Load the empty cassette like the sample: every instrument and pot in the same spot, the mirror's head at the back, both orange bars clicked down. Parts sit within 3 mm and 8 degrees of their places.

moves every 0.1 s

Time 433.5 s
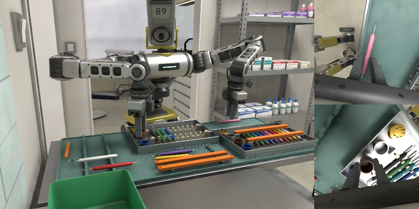C515 R487581448500600500527500596031e418525469 L582583507496599514528514405019e622508557

R500519500
R500510500
R500504500
hold
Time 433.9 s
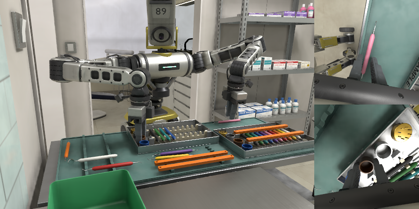C515 R487585448500600500527500596031e418526468 L582583507496599514528514405019e621508557

hold
R500500500500499500510
R500500500500499500505
R500498500
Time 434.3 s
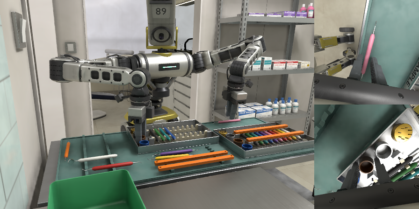C515 R487585448500600500526500597036e418526468 L582583507496599514528514405019e621508557

R501489500
R503481498500499500500
R511480493500494501500
R521484486500488503500
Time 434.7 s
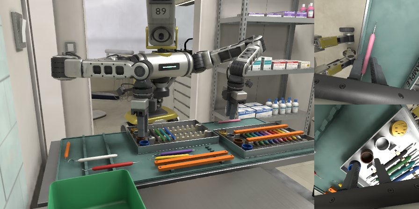C515 R491578446499600500520500598036e420524467 L582583507496599514528514405019e621508557

R534491478499481504500e542487480
R543497473499475505500e553488479
R546502471500473505500e556493482
R544507473500475505500
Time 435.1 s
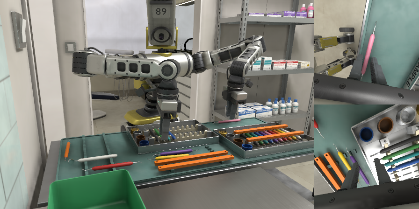C515 R509577434492600498484500599036e441520458 L582583507496599514528514405019e621508557

R533513479500481504500
R520517487500487502500
R509512493499494501500
hold
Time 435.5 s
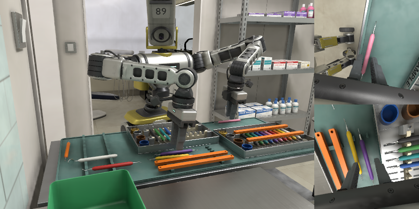C515 R517582429489599496468500595036e455522456 L582583507496599514528514405019e621508557

hold
hold
hold
R500500500500500500480
hold
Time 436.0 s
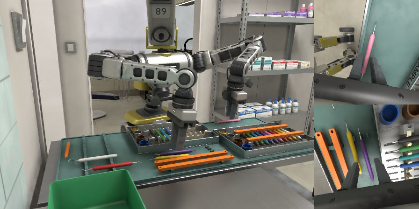C515 R516582429489599496468500595030e455522456 L582583507496599514528514405019e621508557

hold
hold
R500504501500499499500
R500512501501498498500
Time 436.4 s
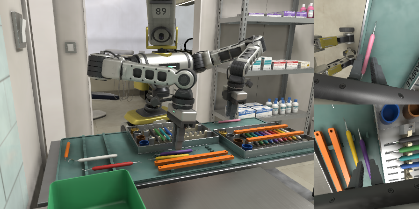C515 R517583429490599496467500595016e455522456 L582583507496599514528514405019e621508557

R500515500501498498500
R500513500501498498500
R500509501501498498500
hold
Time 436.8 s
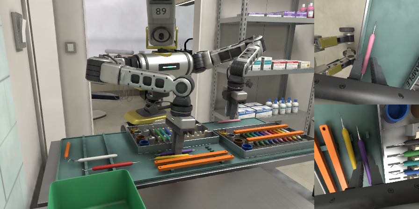C515 R517588429493600498465500594016e453525456 L582583507496599514528514405019e621508557

hold
hold
R500500500500500500484
hold
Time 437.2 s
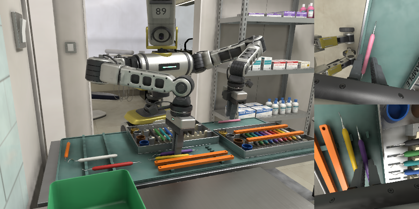C515 R517588429493600498465500594009e453525456 L582583507496599514528514405019e621508557

hold
hold
R500494500
R500484500
R500474505500495502500
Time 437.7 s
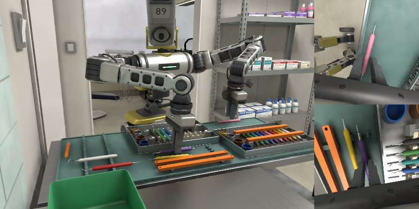C515 R517585429493600498465500594009e453524456 L582583507496599514528514405019e621508557

R500468512500486505500
R501473519501476508500
R500487525502468511500
R500497529503463512500
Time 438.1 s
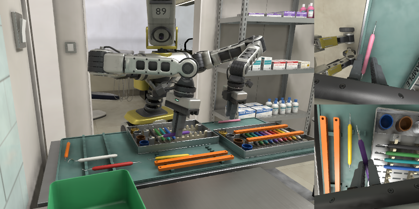C515 R517575437483598495436493577009e456519456 L582583507496599514528514405019e621508557

R500499530505463513500e515493501
R500499530506463514500e518491502
R501499529508464515500e521486504
R500501530510465515500e523481506
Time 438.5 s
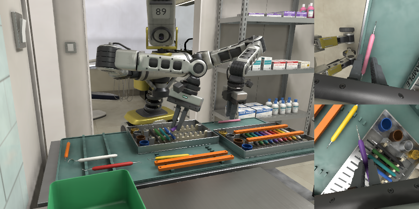C515 R517574450467594490409472529009e463514457 L582583507496599514528514405019e621508557

R500503530511465515500e525482507
R500510527511469514500e526488507
R501520521509475512500e524498505
R501523514507484508500e517508501
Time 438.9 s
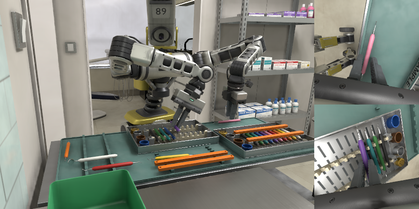C515 R517579462454588485414452481009e474510460 L582583507496599514528514405019e621508557

R500518507504493503500e509509499
R500510501501498500500
R500504500
hold
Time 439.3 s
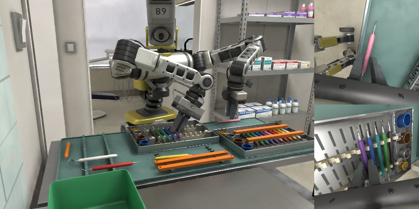C515 R517584463453587485417450473009e476512460 L582583507496599514528514405019e621508557

hold
R501500500
R501500500500500500511 L501503500
L503510501
L505513502
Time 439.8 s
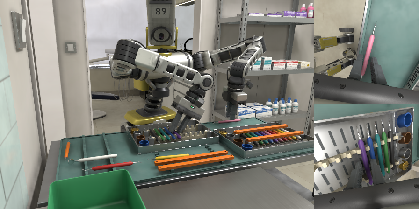C515 R517584463453587485417450473020e477512460 L582585507496599514528514405019e622509557

L505511502
L504507502
hold
L500500500
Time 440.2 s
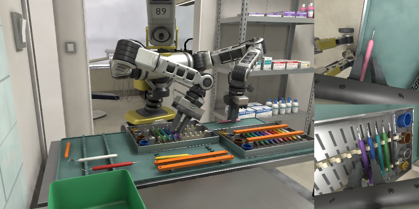C515 R517584463453587485417450473020e477512460 L584588508496599514528514405019e623511558

hold
hold
L500500500500500500481
hold
hold
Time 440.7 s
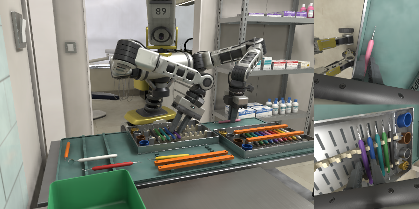C515 R517584463453587485417450473020e477512460 L584588507496599514528514405009e623511558

hold
R500495500 L499498499
R500485500 L497494498499502501500
R496480496499503499500 L488486491497509504500
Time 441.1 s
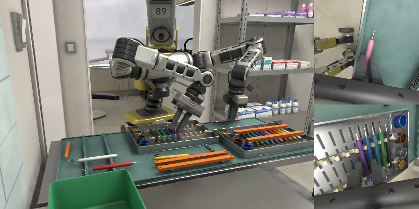C515 R517581463453587485417450473020e476511460 L583587507496599513527514405009e622510558

R490482489497508496500 L474478480495519508500
R480490476494516492500 L460474470492528511500
R470497463491524488500 L451475463489534513500e486500473
R463501455490530485500 L447480460486537513500e483503469
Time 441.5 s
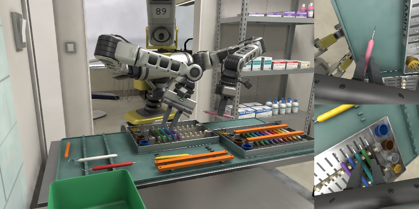C515 R509577454459591487409459498020e461508459 L567577495484599506487504401009e618510549

R461501452491533484500 L446488459484538513500e483511468
R460501451492535485500 L446494459482538512500e482516468
R461501450494535486500 L446498459480537511500
R460501450495535486500 L446503459478536509500
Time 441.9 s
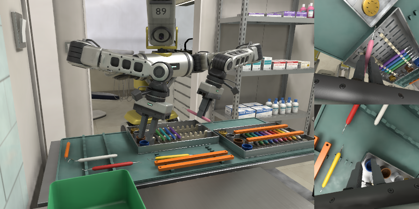C515 R489577430479597494418485555020e438513461 L540573476464593493433470432009e609516535

R460501451497536487500 L448509460477534508500
R461500452498536487500e479508507 L457514467480528506500
R462500453499535488500 L470518477485520504500
R468503460500530490500 L483519487491511502500
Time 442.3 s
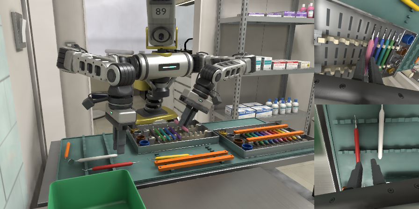C515 R472577409496600499457499590020e428517464 L523579463453587486418451471009e599527524

R478509472501521493500 L494517494496504501500
R487510484501512497500 L500512498
L501508500
R500501498 L500505501
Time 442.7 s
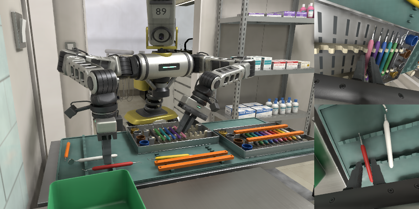C515 R467580403500600501471499596020e428520463 L523584462452586485418450474009e598531523

R501500500499500500500
R500500500
hold
hold
